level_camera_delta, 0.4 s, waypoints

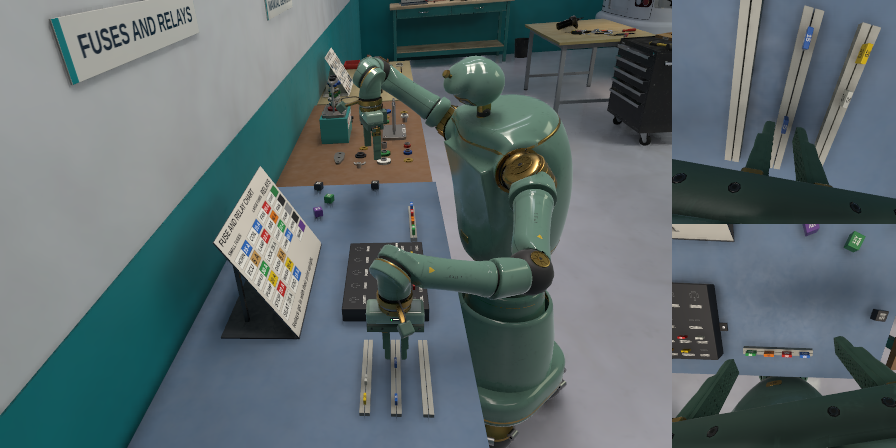R 68 507 1379, 0 100 0, -17 0 99, 110. L 65 721 748, -1 100 0, -100 -1 10, 22. Base. Camera 765, -4 48 88, 100 8 0

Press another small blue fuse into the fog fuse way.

R500500500 L499518500500500501493
